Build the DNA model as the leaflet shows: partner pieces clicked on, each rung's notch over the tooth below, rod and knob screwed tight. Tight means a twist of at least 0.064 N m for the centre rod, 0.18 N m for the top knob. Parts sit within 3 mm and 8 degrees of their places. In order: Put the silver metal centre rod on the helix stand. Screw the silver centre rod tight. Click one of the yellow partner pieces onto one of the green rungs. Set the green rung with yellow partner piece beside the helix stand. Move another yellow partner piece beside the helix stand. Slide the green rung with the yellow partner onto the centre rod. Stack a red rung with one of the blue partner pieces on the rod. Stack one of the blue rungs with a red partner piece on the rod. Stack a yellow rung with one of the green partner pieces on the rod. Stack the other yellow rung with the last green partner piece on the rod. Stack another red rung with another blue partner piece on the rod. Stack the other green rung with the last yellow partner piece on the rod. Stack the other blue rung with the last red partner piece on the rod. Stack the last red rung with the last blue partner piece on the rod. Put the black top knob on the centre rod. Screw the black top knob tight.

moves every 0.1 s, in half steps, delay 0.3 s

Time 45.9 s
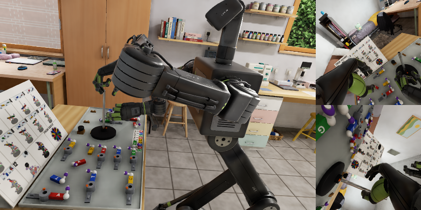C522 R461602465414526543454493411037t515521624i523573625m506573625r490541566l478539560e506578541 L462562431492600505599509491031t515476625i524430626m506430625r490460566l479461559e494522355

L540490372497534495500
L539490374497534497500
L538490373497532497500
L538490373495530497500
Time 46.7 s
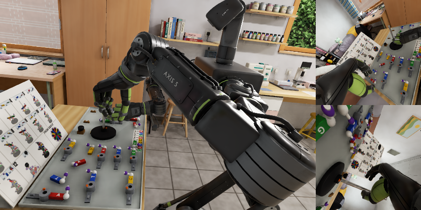C522 R461601465413526543454493411037t515521624i523573625m506573625r490541566l478539560e506578541 L479558374498600502584503445031t515476625i524430626m506430625r490460566l479461559e543537308

L511496464496512499500
L502498492
L500498502
hold
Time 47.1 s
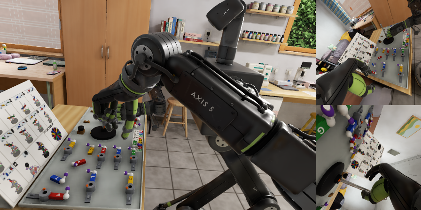C522 R461601465413526543454493411037t515521624i523573625m506573625r490541566l478539560e506578541 L485557354499600501574502433031t515476625i524430626m506430625r490460566l479461559e561541305

hold
hold
R501498504 L501498504
L501498506
hold
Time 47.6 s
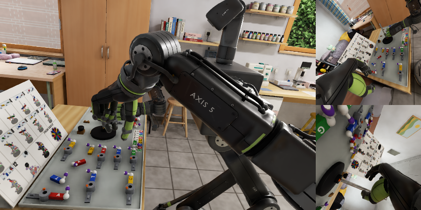C522 R461601465414526543454493411037t515521624i523573625m506573625r490541566l478539560e506578541 L485557354499600500573501432031t515476625i524430626m506430625r490460566l479461559e561541305

hold
hold
B499498504
B495492516
B489483534
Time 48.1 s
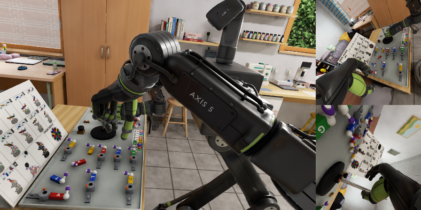C522 R461601465414526543454493411037t515521624i523573625m506573625r490541566l478539560e506578541 L485557354499600500573501432031t515476625i524430626m506430625r490460566l479461559e561541305

B485475549
B483471557
B482470559
B484473554
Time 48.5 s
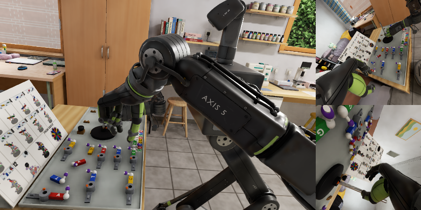C522 R461602463411526538459494409037t515521624i523573625m506573625r490541566l478539560e504577542 L491557353499600501577501436031t515476625i524430626m506430625r490460566l479461559e570540309

B488480541
B493489524
hold
hold
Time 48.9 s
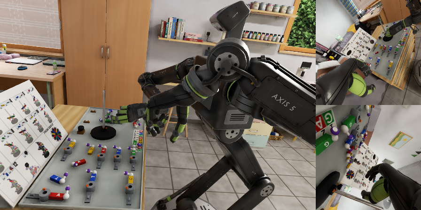C522 R466601458406526522475493403037t515521624i523573625m506573625r490541566l478539560e493578541 L515556355499600500587501450031t515476625i524430626m506430625r490460566l479461559e599540323

hold
hold
hold
hold
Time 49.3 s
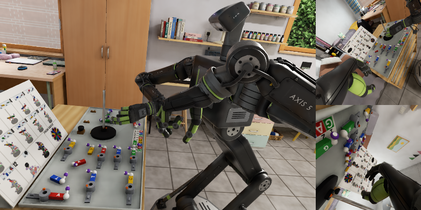C522 R467601456405526518479493402037t515521624i523573625m506573625r490541566l478539560e491578541 L520557355499600500589501454031t515476625i524430626m506430625r490460566l479461559e606541327

hold
hold
R494474509498484481500
R487450517497468464500
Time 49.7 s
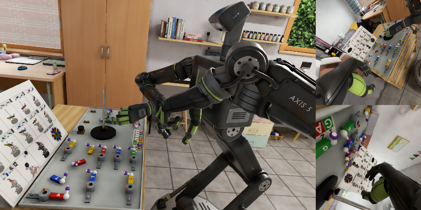C522 R467601456405526518479493402037t515521624i523573625m506573625r490541566l478539560e491578541 L520557355499600500589501454031t515476625i524430626m506430625r490460566l479461559e606540327

R486440521497466460500
R488440522501468461500
R487440517503468464500e532396570
R488446516502470466500e532408547
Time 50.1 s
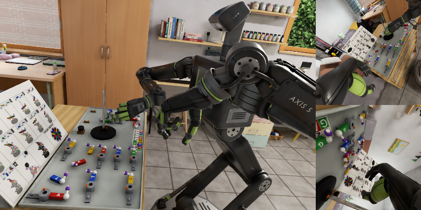C522 R466597456408539507490495401037t515521624i523573625m506573625r490541566l478539560e492568550 L519557354499600500589501454031t515476625i524430626m506430625r490460566l479461559e606541327

R488454514503474470500e527430533 Le500500502
R486460513504478474500e520444517
R487462511506480477500
R489464512506480477500
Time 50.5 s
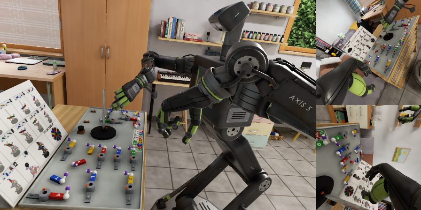C522 R463586460423562488512497401037t515521624i523573625m506573625r490541566l478539560e498546564 L520557355499600500589501454031t515476625i524430626m506430625r490460566l479461559e606540327

R489464512506478475500
R484460515511476472500e487496486
R480454516516470469500e472506472
R482454516516466467500e463502460
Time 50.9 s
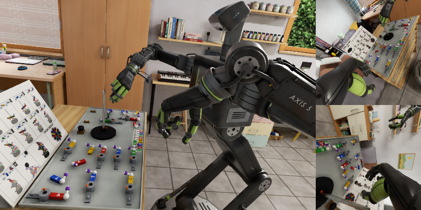C522 R461578462437575480527497404037t515521624i523573625m506573625r490541566l478539560e501536567 L520557355499600500589501454031t515476625i524430626m506430625r490460566l479461559e606540327

R479456518519466466500e457488448
R467476527526462463500e449480430
R458494535532458463500
R464522530533458465500
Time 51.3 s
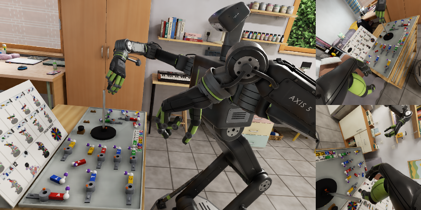C522 R457569465460589477547498412037t515521624i523573625m506573625r490541566l478539560e496535562 L520557355499600500589501454031t515476625i524430626m506430625r490460566l479461559e606541327

R474550520534460469500
R487558511528472480500
R499546506514488493500
R502530507
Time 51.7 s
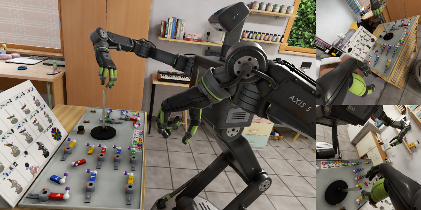C522 R450568471492599489571498430037t515521624i523573625m506573625r490541566l478539560e485532544 L519557355499600500589501454031t515476625i524430626m506430625r490460566l479461559e606541327

R503516505
R503508503
R502504500
hold
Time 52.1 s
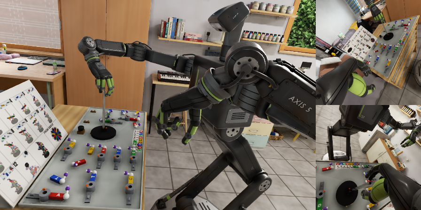C522 R449578473501600500580499439037t515521624i523573625m506573625r490541566l478539560e480536535 L519557355499600500589501454031t515476625i524430626m506430625r490460566l479461559e606541327

hold
R500496502t500502500i500498500m500498500
Rt500505500i500496500m500495500
R500498502500500502500i500496500m500495500
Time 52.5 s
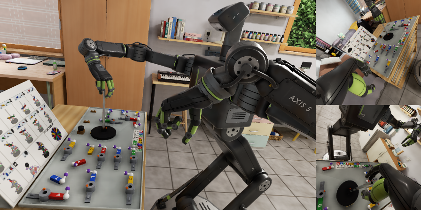C522 R449579473501600500579499439037t515521624i523573625m506573625r490541566l478539560e480536535 L519557355499600500589501454031t515476625i524430626m506430625r490460566l479461559e606541327

R501498502t500504500i500496500m500495500
Rt500504500i500496500m500495500
R501498502i500496500m500495500
Rt500504500i500496500m500495500
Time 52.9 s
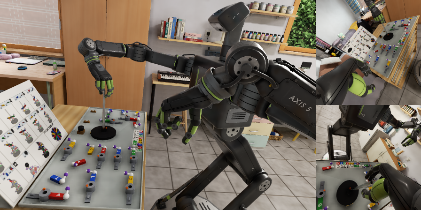C522 R448579473501600500579500439029t515525624i523570625m506569625r490541566l478539560e480536534 L520557355499600500589501454031t515476625i524430626m506430625r490460566l479461559e606541327

Rt500504500i500496500m500495500
Ri500496500m500495500
R501498502498508500500t500504500i500496500m500497500
R503498503500546500500t499504500i500495500m500500499e516498543
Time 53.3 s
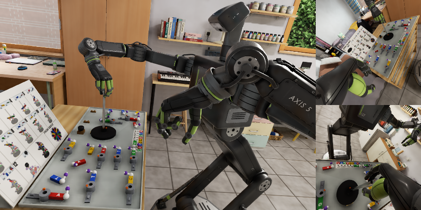C522 R448579473500600500579500439020t515529624i523565625m506563625r490541566l478539560e480536535 L520557355499600500589501454031t515476625i524430626m506430625r490460566l479461559e606541327

R503500503500588500500t499504500i500495500
R505498503498606501500t500504500i500495500e549490594
R505498503498608501500t500504500i500495500
R504496499498600500500t500504500i500499500e546482565
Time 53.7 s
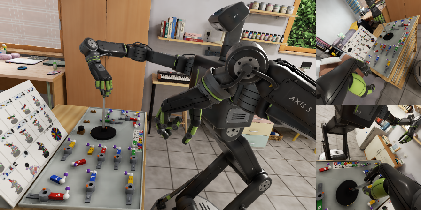C522 R449579472501600501570500428011t515534624i524560625m506560626r490541566l478539560e482536539 L519557354499600500589501454031t515476625i524430626m506430625r490460566l479461559e606541327

R503496497498592500500t500504500i500501500m500499500e536474544
R502498499498586501500
R502498499498580501500t501507498i499495499m500497499r500500499l501500499
R503498497498578500500t502514494i498490497m499493497r500500497l501500497e511470505
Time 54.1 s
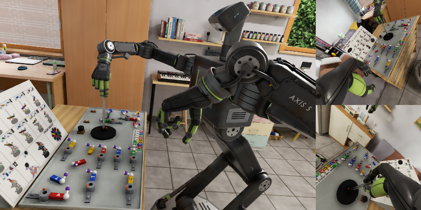C522 R449579473501600501499501400005t515538624i524555626m506562625r490541566l478539560e492533556 L520557355499600500589501454031t515476625i524430626m506430625r490460566l479461559e606541327

R501498496500580500500t503521491i498488496m499490496
R501498496500582500500r500500497l501500497e491464477
R499496498500582500500m500490496r500500497l501500497
R497496497500590500500i499497499r500500497
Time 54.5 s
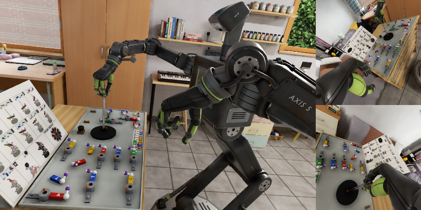C522 R450580472501600500440501420003t514539624i524554625m506560625r490541565l479539559e496527560 L520557355499600500589501454031t515476625i524430626m506430625r490460566l479461559e606541327

R497498497500602500500t503519492m500489495r500500497l500500498e465462425
R494498499500608500500i499499499r500500497l500500498
R494496499502610500500e461468398
R494498501502610500500
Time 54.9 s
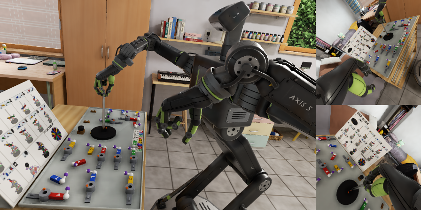C522 R450580472502600500404501471000t514541624i523548623m506560625r490540561l480539555e493521553 L520557355499600500589501454031t515476625i524430626m506430625r490460566l479461559e606540327

R494498501502612500500r499501498l500501499e472490398
R497498503500612498500e480492404
R497498503500610498500e492482407
R497498505500610498500r500501499l500501499e498482415
